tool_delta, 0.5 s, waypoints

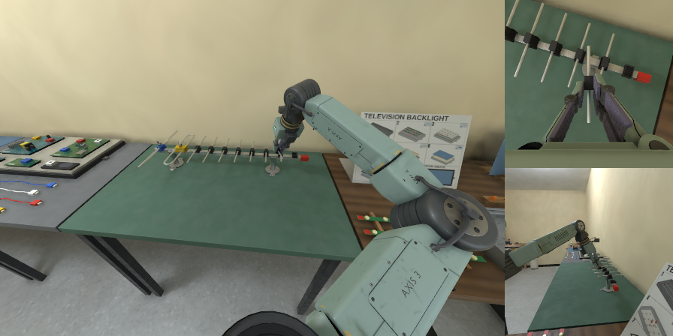R 103 333 567, -10 88 46, 98 0 20, 15. Base. Camera 506, 0 61 79, 100 0 0

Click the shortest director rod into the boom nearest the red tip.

R498581522484500529485 B500500500
